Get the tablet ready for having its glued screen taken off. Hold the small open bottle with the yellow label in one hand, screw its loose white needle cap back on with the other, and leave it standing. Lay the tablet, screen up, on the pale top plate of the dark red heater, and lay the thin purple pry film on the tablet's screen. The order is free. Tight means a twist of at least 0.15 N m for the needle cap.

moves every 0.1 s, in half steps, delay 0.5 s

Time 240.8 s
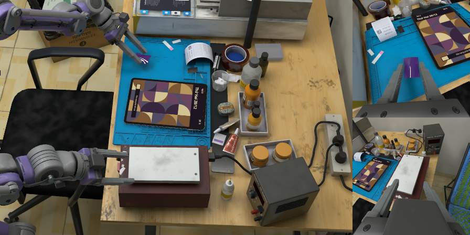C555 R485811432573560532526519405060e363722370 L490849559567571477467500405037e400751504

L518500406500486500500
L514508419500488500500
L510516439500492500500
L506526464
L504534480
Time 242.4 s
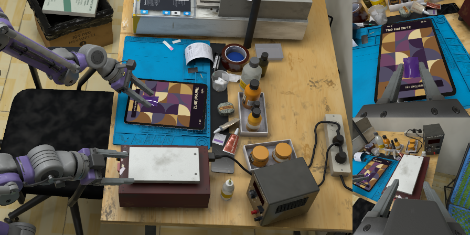C555 R485811432573560532526519405060e363722370 L498856520570571490486500401037e402741484

R530528605497508507500 L536472543482500492500
R527518591498508504500 L552482558476500490500
R523512575499508502500 L558488565475498487500
R522512576500510500500 L548496552482498490500
R525520586501512498500 L532502533492500494500
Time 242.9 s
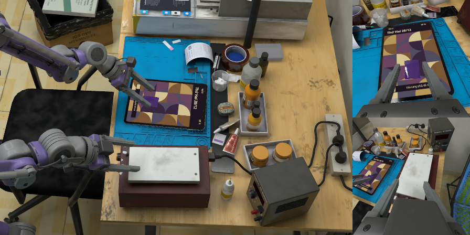C555 R490818449571564529522519404060e378726381 L499851521571570489486498401060e401740484

R529536592500516496500 L517504516
R532552595501520492500
R530560590502520490500
R527562581501518492500
R525562560502512494500
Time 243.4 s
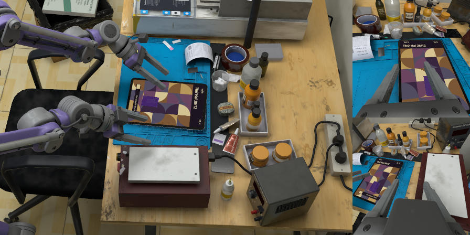C555 R497823473572566522513518402060e390736397 L511848535576561477485481403060e407750495

R522558541502506496500
R517550522
R512540514
R508522508
hold
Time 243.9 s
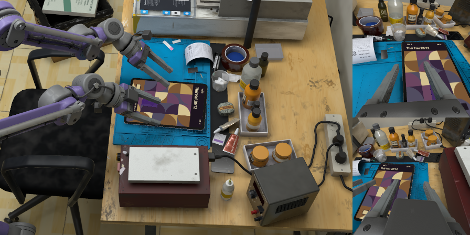C555 R506838496578561509497519402060e400757419 L513848536576560477485481403060e407751495

hold
R499500497
R499504497 L500502500
R500514500 L502516501
R500526500 L501530503
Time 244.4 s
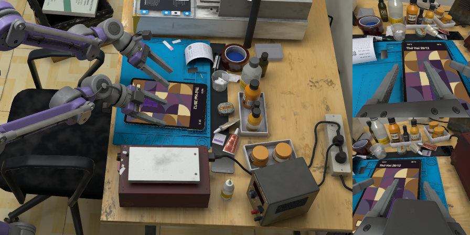C555 R509848501579560508496519402060e403765424 L513848536576560477485481403060e407751495

R500530500 L501532503
R500526500 L500528500
R500520504 L499522493
R500514511 L498514488
R502508516 L499506487
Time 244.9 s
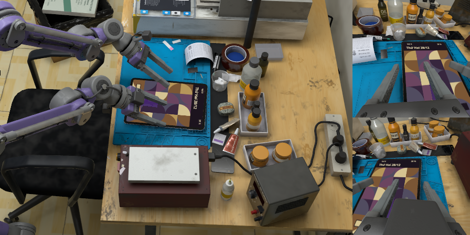C555 R509850501579560509496519402060e404767424 L513850536576560477485481403060e408753497

R501502518 L498502484
R501500518 L499500482
R500498522 L498498480
R500488522 L498490480
R499476519 L499478480
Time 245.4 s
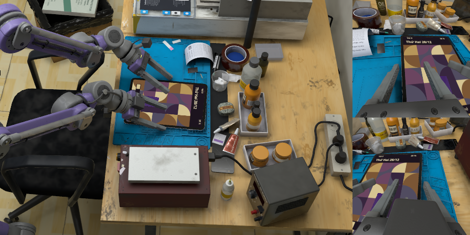C555 R509856502579560508496519402060e405771426 L513856535576560477485481403060e410755497

R495470517 L502472479
R495472517505494498505 L502474479496504500505
R496482520
L501494481
R496496520
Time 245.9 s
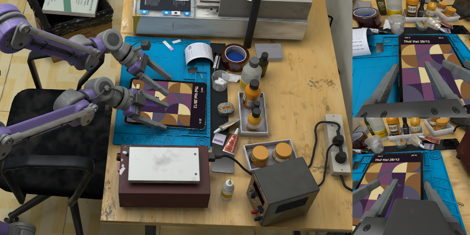C555 R510855504579561505494517402065e404772427 L512855534577561479487483402065e409752495

hold
hold
hold
R496478516 L500482474
R495460507 L500464468
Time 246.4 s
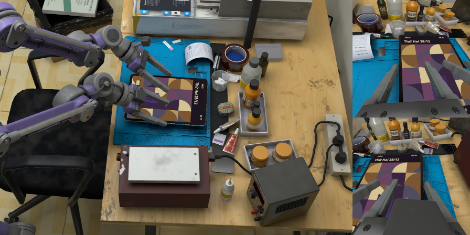C555 R510851503579561506494517402064e404770426 L512851534577561480488484402064e407750494

R495444491 L500446452493504501500
R496432479506494500500 L499436439
R495424465 L498428426496504500500
R494422456 L500424418
R495426448505492498500 L500428407494502500500
R497436440 L498438400
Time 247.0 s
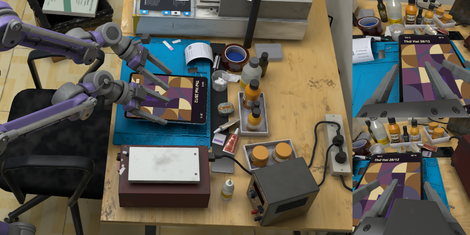C555 R510844501579561506494517402064e403764423 L512844531577561480488483402064e405746491

R497452429506492500500 L498452391494502500500
R496466425506492500500 L497468386
R496480420507492499500 L497484382493502501500
R497490419505492498500 L496494379
R497496419504492500500 L496498379495502502500
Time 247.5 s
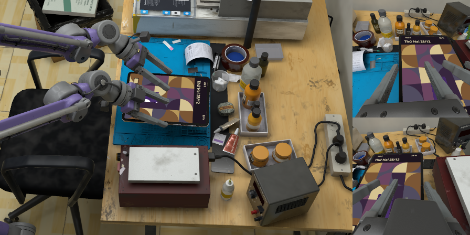C555 R510826483579561507496516401064e398747409 L512826514577561482490483402064e394733477

R497496419506492500500 L496500379
R497496419506492500500 L494500378494502500500
R496496420 L495500381494502500500
R497498434 L496500394
R499502450505494498500 L496504412493504501500
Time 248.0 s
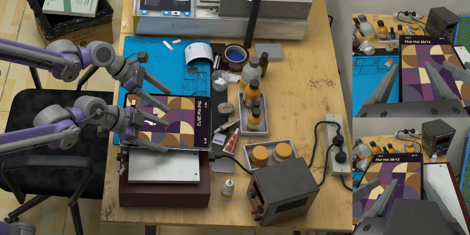C555 R510822458578562509499517401064e392735394 L511822488577562484493484402064e385727466

R498512478 L497516440
R497522501506494500500 L498526462
R498522514 L499526476
R499516519 L499518480
L499508482
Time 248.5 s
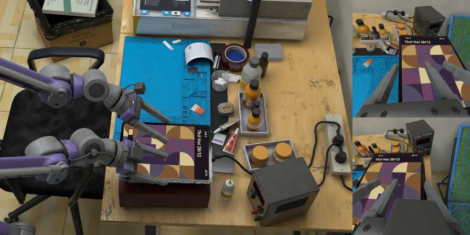C555 R509823434577562511500517401064e387730383 L510823465577562486495484402064e381725461

hold
hold
hold
R499496508 L499500493
R499494497 L498496504
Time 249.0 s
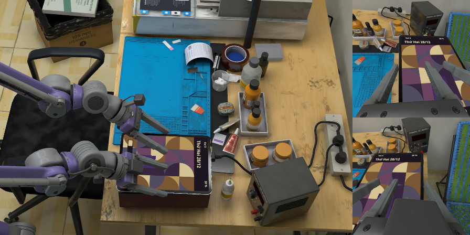C555 R509828431577563511501517401064e389731384 L510828462577562485495483402064e384727461

R498488488 L500488511
R497478481 L499478517
R494460482 L494462519
R486446488 L486446514
R461438490 L461438510
R436436493 L437436511
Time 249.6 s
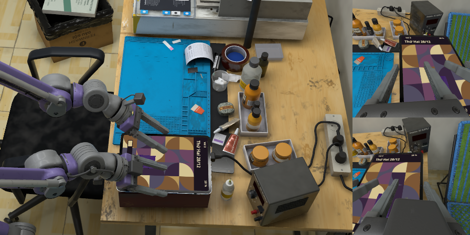C555 R509827431577562514503519402060e388730382 L510827463577562483493481402060e384727461

R423438492 L424438510
R426444491 L425442508
R444458494 L443456507
R464472498 L464472504
R483486499 L486488503
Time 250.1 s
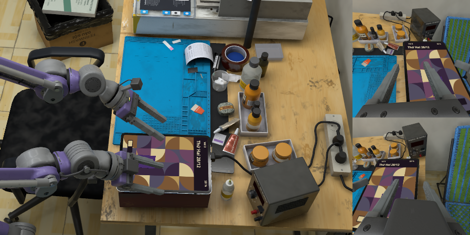C555 R503814427577562515503519402060e374724376 L504815467577562482493481402060e369722459

L497498501
L500500500
hold
hold
hold
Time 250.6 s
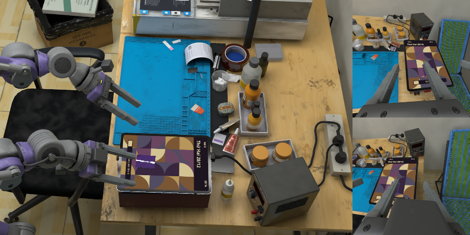C555 R488802426577562515503519402060e359721368 L489803469577562482493481402060e351721455

hold
hold
hold
hold
hold
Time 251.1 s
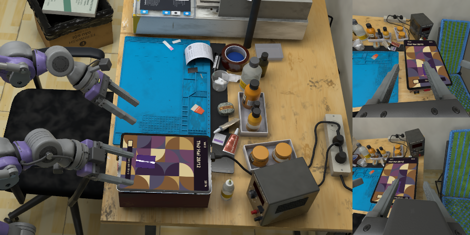C555 R488802426577562515503519402060e359721368 L489803469577562482493481402060e351721455

hold
hold
hold
hold
hold
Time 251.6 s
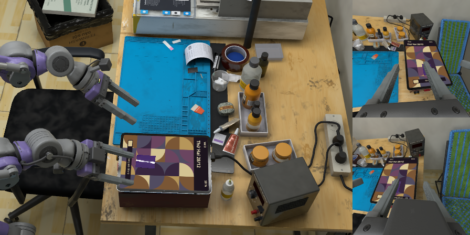C555 R488802426577562515503519402060e359721368 L489803469577562482493481402060e351721455

done
